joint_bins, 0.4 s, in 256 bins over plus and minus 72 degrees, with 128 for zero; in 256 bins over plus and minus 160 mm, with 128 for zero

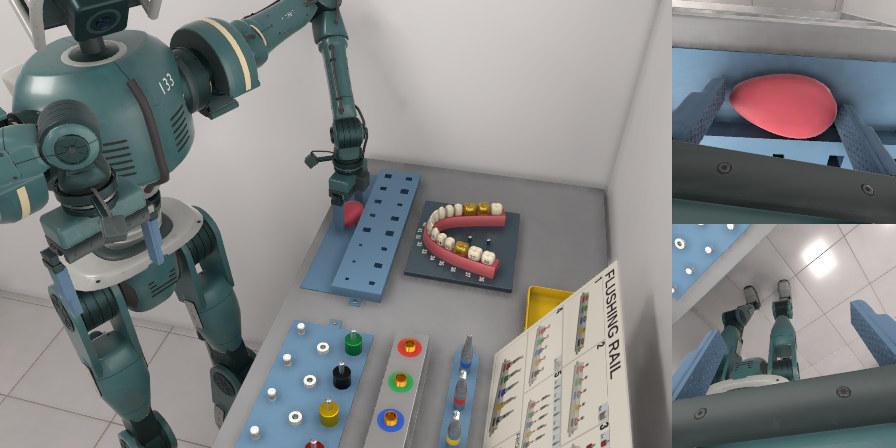R joints 126 54 -100 118 -62 98 -116, 358 -213 370, 0 0 -100, 0 -100 0, 110. L joints 43 103 -95 128 60 -44 53, 188 429 22, 1 0 -100, -28 96 0, 97. Torso joints 500. Base. Camera 982 -467 923, -54 58 -62, 74 67 -3

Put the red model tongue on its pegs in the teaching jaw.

128 128 128 128 128 128 128 255 128 127 128 128 127 128 129 214 128 128 128 128
